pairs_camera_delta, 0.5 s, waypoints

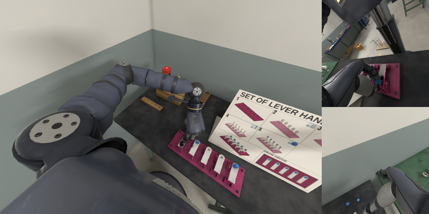R 828 174 285, -25 -5 97, 97 -4 24, 96, tips 15 -12 123, 21 106 124, 4 106 125, -13 107 122, -28 104 102. L 133 134 536, 0 61 79, -2 -79 61, 9, tips 15 -33 125, 24 -57 125, 6 -57 125, -10 -42 59, -21 -40 54. Base. Head 35 52. Camera 1459, 0 -61 -79

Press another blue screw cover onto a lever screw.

R: position x=+0 y=+0 z=+0 index index_x=+0 index_y=+0 index_z=+0 ring ring_x=+0 ring_y=+0 ring_z=+0 | L: position x=+2 y=+3 z=+5 grip=-9 thumb thumb_x=+1 thumb_y=-8 thumb_z=-2 index index_x=-1 index_y=+3 index_z=-1 middle middle_x=+0 middle_y=+4 middle_z=-2 ring ring_x=+0 ring_y=+0 ring_z=+0 little little_x=+0 little_y=+0 little_z=+0
